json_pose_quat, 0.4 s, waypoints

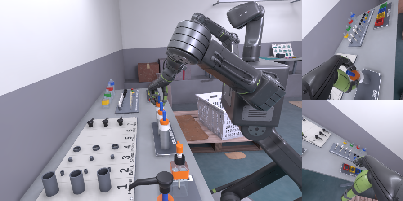R 328 -345 334, 0 0 -100, 100 0 0, 96, tips 15 -12 123, 21 106 124, 4 106 125, -13 107 122, -28 104 102. L 414 11 124, 0 1 -100, -88 48 0, 29, tips 15 -24 124, 24 -68 125, 6 -68 125, -10 -42 56, -22 -41 51. Base. Camera 281 833 413, 20 -93 -31, -98 -19 -4
{"right": {"position": [0.328, -0.345, 0.334], "rotation": [0.001, -0.707, -0.707, 0.000], "gripper": 0.096, "thumb": [0.015, -0.012, 0.123], "index": [0.021, 0.106, 0.124], "middle": [0.004, 0.106, 0.125], "ring": [-0.013, 0.107, 0.122], "little": [-0.028, 0.104, 0.102]}, "left": {"position": [0.414, 0.011, 0.124], "rotation": [0.001, -0.510, 0.860, 0.003], "gripper": 0.029, "thumb": [0.015, -0.024, 0.124], "index": [0.024, -0.068, 0.125], "middle": [0.006, -0.068, 0.125], "ring": [-0.010, -0.042, 0.056], "little": [-0.022, -0.041, 0.051]}, "base": [0.000, 0.000, 0.000]}

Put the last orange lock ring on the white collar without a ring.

{"right": {"position": [0.329, -0.344, 0.334]}, "left": {"position": [0.412, 0.012, 0.142], "rotation": [-0.007, -0.510, 0.860, 0.015], "gripper": 0.035, "thumb": [0.015, -0.022, 0.124], "index": [0.024, -0.072, 0.125], "middle": [0.006, -0.072, 0.125], "ring": [-0.010, -0.041, 0.058], "little": [-0.021, -0.040, 0.052]}, "base": [0.000, 0.000, -0.001]}
